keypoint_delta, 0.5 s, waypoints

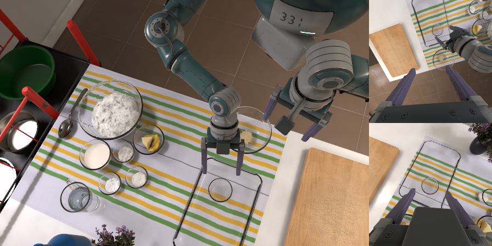R 37 826 198, -3 87 -49, -100 0 7, 80. L 171 616 242, -3 100 -1, -83 -2 56, 80. Camera 970, -7 92 38, 100 8 0

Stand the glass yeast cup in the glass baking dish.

done
